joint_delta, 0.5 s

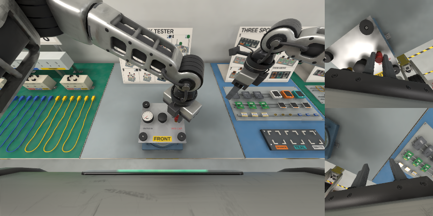R joints 84 66 -88 113 -94 87 1, 400 -289 186, 0 0 -100, 72 -70 0, 53. L joints 102 0 -111 108 -85 67 -121, 298 -57 159, 1 0 -100, -71 -70 -1, 19. Torso joints 469. Base. Head 0 58. Camera 109 0 527, 53 0 -85, 0 -100 0

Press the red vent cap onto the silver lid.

R499499500497500499498500 L479492479489477485504481 B500500500 E500500
